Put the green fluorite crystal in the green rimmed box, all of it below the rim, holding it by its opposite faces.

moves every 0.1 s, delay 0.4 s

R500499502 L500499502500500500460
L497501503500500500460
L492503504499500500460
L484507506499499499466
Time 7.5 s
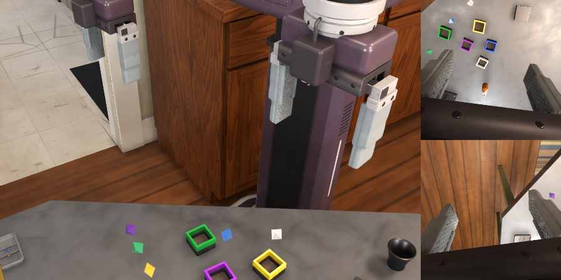C539 R458596415500600499568500427094e474485458 L528577345500600500569500428094e543472395

L475512509498499498500
L467517511497499497500
L461521512496498497500
L459523513496497496500
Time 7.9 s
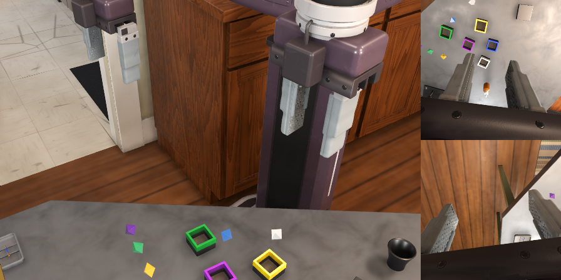C539 R459596415500600500568500427094e474485458 L525578346500600499569500428028e542473394

L458525513496497496500
L458525513495497496500
L459526513494497495500
L459527512494498495500
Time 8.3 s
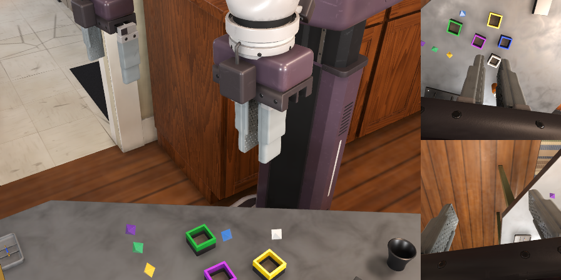C539 R458596415500600500568500427094e474485458 L511586350505600495571493430020e532476394

L460528512495498495500
L461529511495497496500
L462532510495497496500
L465534509495498496500
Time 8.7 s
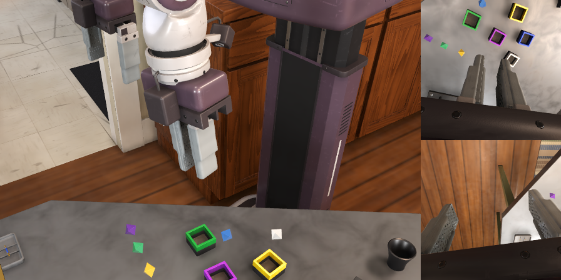C539 R458596415500600500568500427094e474485458 L493598355514598489573482434020e517486394

L468537507495498497500
L475537505496498498500
L484535502498499499500
L493528500499500500500
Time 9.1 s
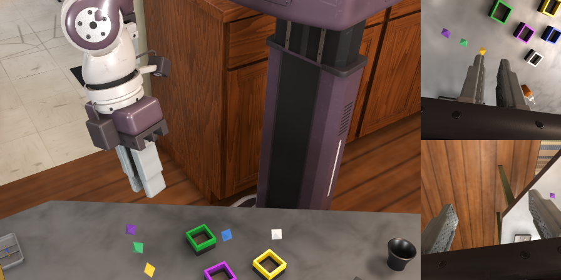C539 R458596415500600500568500427094e474485458 L476611359522596483574472438020e501501396

L499519498499500500500
L502510499
L501503500
hold
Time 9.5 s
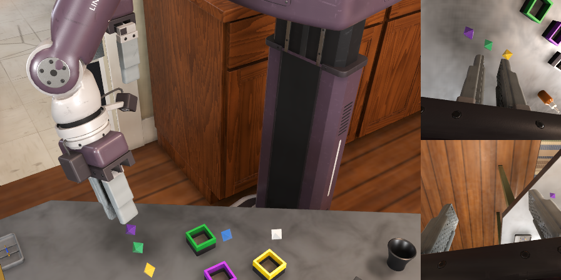C539 R458596415500600500568499427094e474485459 L466627361527594480574467441020e491520398

hold
hold
hold
hold
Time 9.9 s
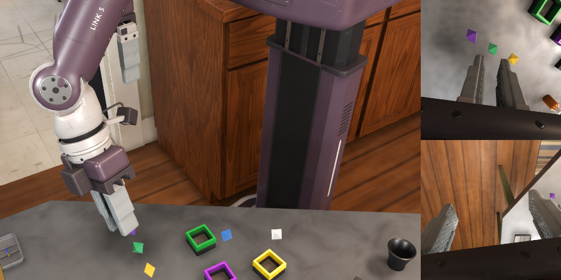C539 R458596415500600500568500427094e474485459 L466631360527594479574466442020e490525398

L502498501
hold
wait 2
L501502500
L502506499
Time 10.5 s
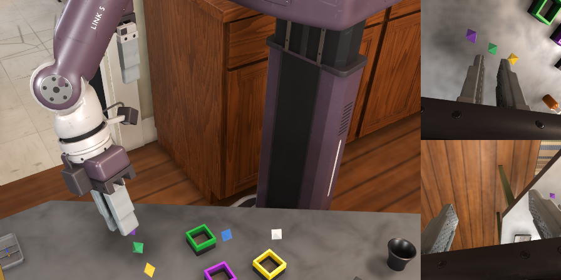C539 R458596415500600500568500427094e474485459 L467631360527594479574466442020e490525398

L504510497
L505514496
L505515496500499501500
L505514497
L504511499
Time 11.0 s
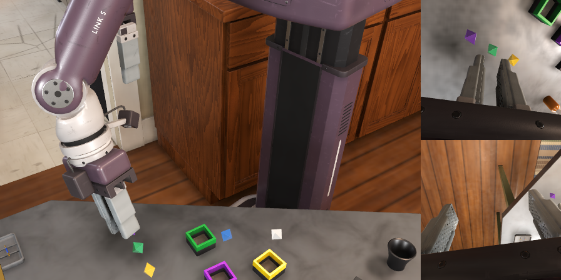C539 R458596415500600500568500427094e474485459 L467633360527594479574466442020e490526397

L503507500
L501502500
hold
hold
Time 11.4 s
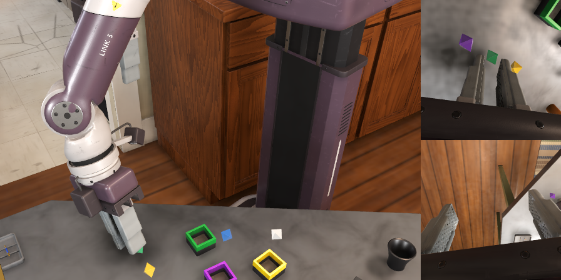C539 R458596415500600500568500427094e474485459 L469639358526594480575467442020e491532395

hold
L501499501500500500497
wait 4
L501499501500500500497
hold
L500499500500500500497
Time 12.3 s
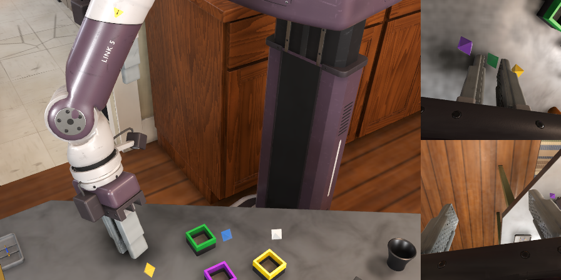C539 R458596415500600500568500427094e474485459 L469641358526594480575467442020e491533395

hold
L501499501500500500497
hold
hold
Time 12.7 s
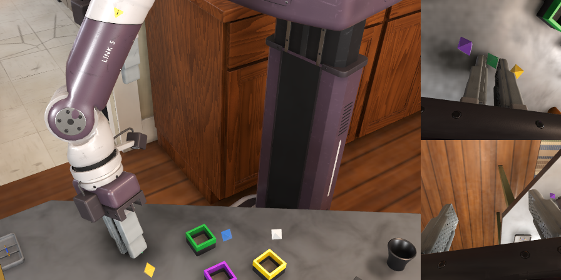C539 R458596415500600500568500427094e474485459 L469641358526594480575467442015e491533395

L501497501
L501492501
L504485501500500501500
L507479502501500502500
L515477503504500505500
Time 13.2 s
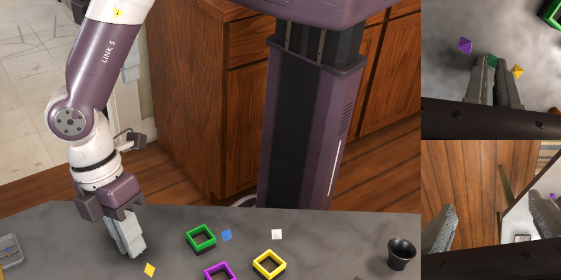C539 R458596415500600500568500427094e474485459 L469641358526594480575467442012e491533395

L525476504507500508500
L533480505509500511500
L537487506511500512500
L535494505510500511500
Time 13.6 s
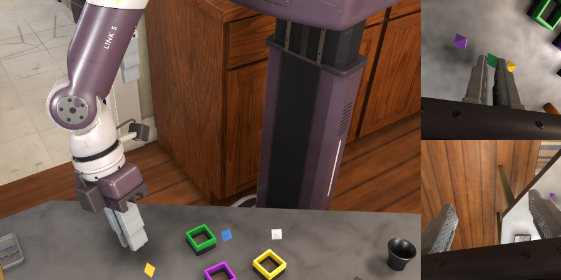C539 R458596415500600500568500427094e474485459 L471635358525595480575468442012e492527395

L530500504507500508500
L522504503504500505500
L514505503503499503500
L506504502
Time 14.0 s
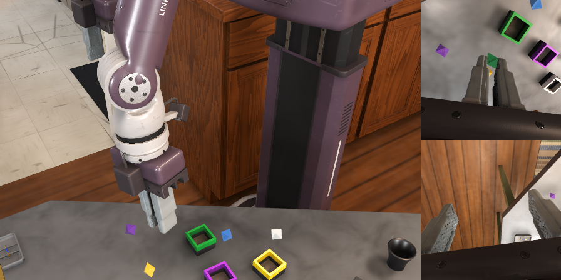C539 R458596415500600500568499427094e474485459 L483628360510599492578487439012e503510389

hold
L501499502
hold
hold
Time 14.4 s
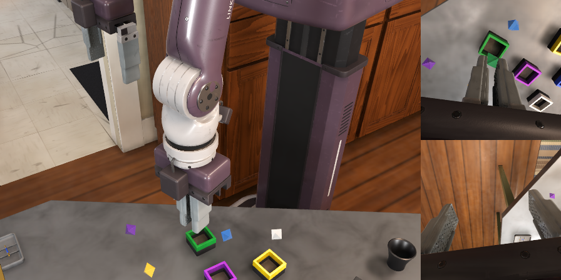C539 R458596415500600500568500427094e474485458 L493629361500600499579499439012e511508383

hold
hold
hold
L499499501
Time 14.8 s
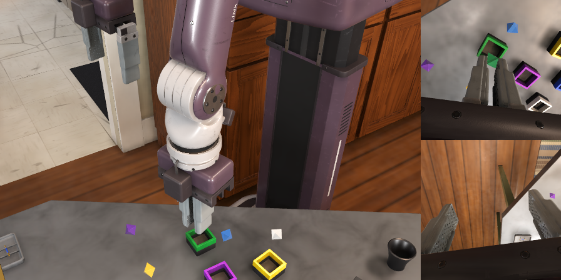C539 R458596415500600500568500427094e474485458 L494630361500600500579499439012e511508383

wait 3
L501502501
L502505500
L502508500
L501510500501501501500
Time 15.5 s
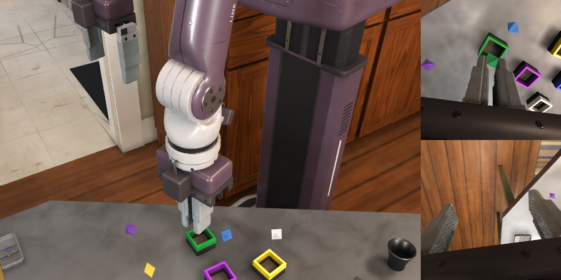C539 R458596415500600500568500427094e474485458 L493630361500600500579499439012e511508383

L501510500
L501510501
L500508501
L500505501
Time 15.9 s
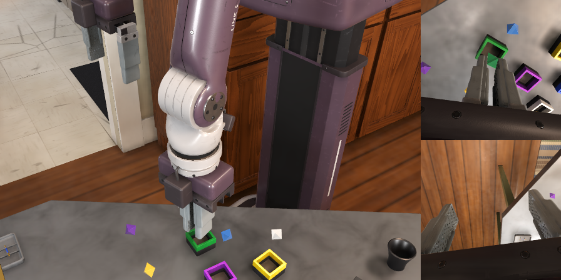C539 R458596415500600500568500427094e474485458 L494633361500600500579500439012e510510382

hold
hold
hold
L500499501500500500532
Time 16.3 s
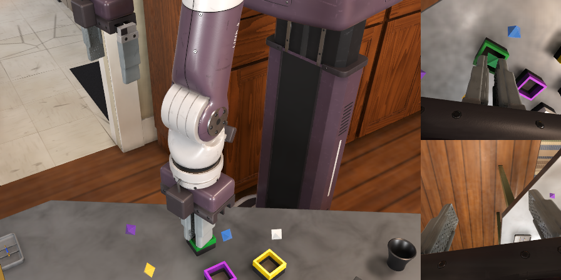C539 R458596415500600500568500427094e474485458 L494637360500600501579501438012e510514381

hold
hold
hold
L500497501
L501492501
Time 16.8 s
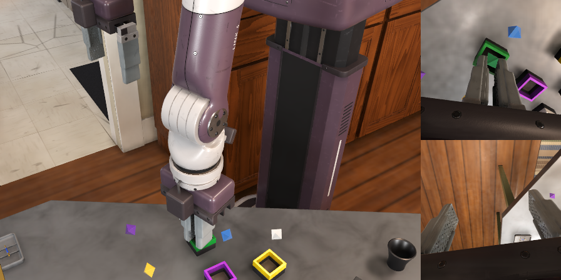C539 R458596415500600500568500427094e474485458 L494637360500600501579501438027e510515380

L501485501
L500477501
L500470501
L500464502
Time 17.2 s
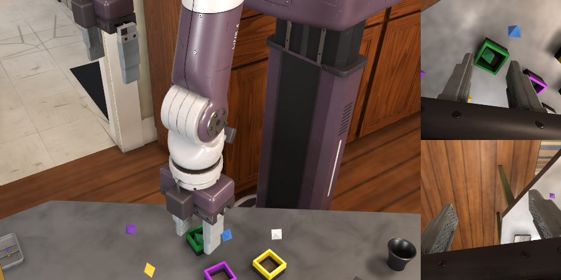C539 R458596415500600500568500427094e474485458 L494636360500600501579501438044e510515381

L500463501
L501468501
L501475501
L500483501
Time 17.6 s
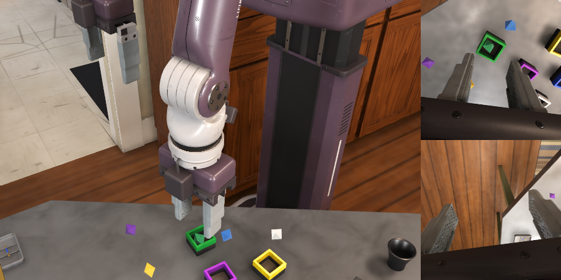C539 R458596415500600500568500427094e474485458 L494624360499600500579501438044e513503384

L500490501
hold
hold
hold
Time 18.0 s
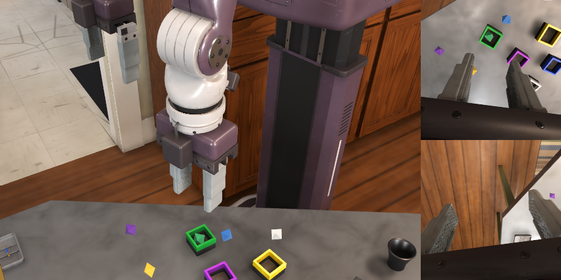C539 R458596415500600500568500427094e474485458 L494614360499600500579501438044e515496387

hold
hold
hold
hold
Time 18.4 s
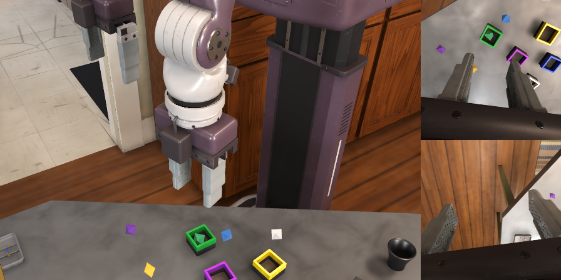C539 R458596415500600500568500427094e474485458 L494612360500600501579501438044e516494387

hold
hold
hold
hold
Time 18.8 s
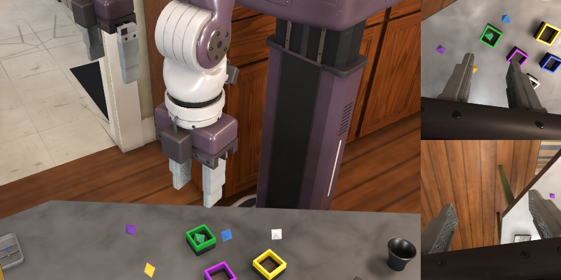C539 R458596415500600500568500427094e474485458 L494612360500600501579501438044e516494387

hold
hold
hold
hold
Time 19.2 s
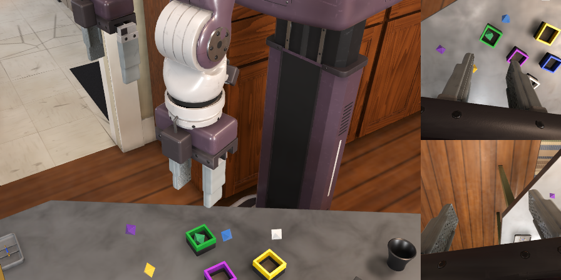C539 R458596415500600500568500427094e474485458 L494612360500600501579501438044e516494387

done
